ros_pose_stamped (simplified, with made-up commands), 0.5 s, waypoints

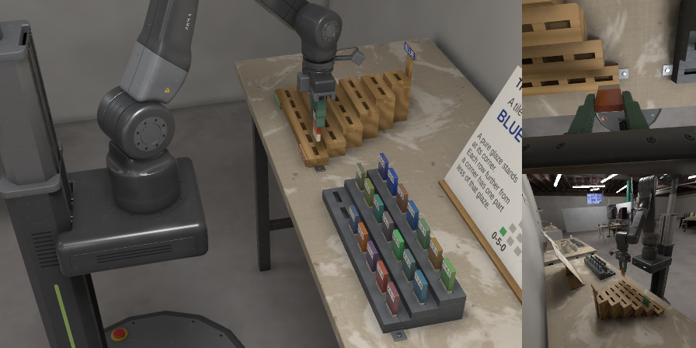R 464 121 945, 0 -1 -100, 1 -100 1, 35. Base. Camera 89 -1206 1802, 14 79 -59, 98 -20 -3
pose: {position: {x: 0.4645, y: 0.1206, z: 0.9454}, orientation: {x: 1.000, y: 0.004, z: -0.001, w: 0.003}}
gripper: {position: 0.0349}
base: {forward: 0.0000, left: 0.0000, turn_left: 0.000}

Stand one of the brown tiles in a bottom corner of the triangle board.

pose: {position: {x: 0.4655, y: 0.1312, z: 0.9233}, orientation: {x: 1.000, y: 0.003, z: -0.001, w: -0.001}}
gripper: {position: 0.0000}
base: {forward: 0.0000, left: 0.0001, turn_left: 0.000}
